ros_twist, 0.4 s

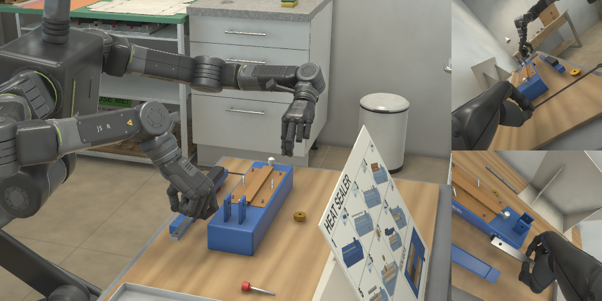R 448 -309 89, -12 2 -99, 98 -15 -12, 4, tips 18 33 106, 19 59 109, 7 44 64, -10 41 57, -22 41 52. L 603 118 69, -6 -37 -93, 15 91 -38, 0, tips 13 -42 124, 24 -48 125, 6 -53 125, -10 -42 60, -22 -41 54. Base. Camera 735 -1506 753, -16 91 -39, 98 17 -1

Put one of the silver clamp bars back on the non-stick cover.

right_twist: {linear: {x: 0.037, y: 0.054, z: 0.074}, angular: {x: 0.00, y: 0.00, z: 0.00}}
right_gripper: {position: 0.000}
right_thumb: {thumb_x: 0.000, thumb_y: 0.000, thumb_z: 0.000}
right_index: {index_x: 0.000, index_y: 0.000, index_z: 0.000}
right_middle: {middle_x: 0.000, middle_y: 0.002, middle_z: -0.002}
right_ring: {ring_x: -0.002, ring_y: 0.006, ring_z: -0.003}
right_little: {little_x: 0.000, little_y: 0.000, little_z: 0.000}
left_twist: {linear: {x: 0.000, y: 0.001, z: 0.000}, angular: {x: 0.00, y: 0.00, z: 0.00}}
left_gripper: {position: 0.000}
left_thumb: {thumb_x: 0.000, thumb_y: 0.000, thumb_z: 0.000}
left_index: {index_x: 0.000, index_y: 0.000, index_z: 0.000}
left_middle: {middle_x: 0.000, middle_y: 0.000, middle_z: 0.000}
left_ring: {ring_x: 0.000, ring_y: 0.000, ring_z: 0.000}
left_little: {little_x: 0.000, little_y: 0.000, little_z: 0.000}
cmd_vel: {linear: {x: 0.000, y: 0.000}, angular: {z: 0.000}}
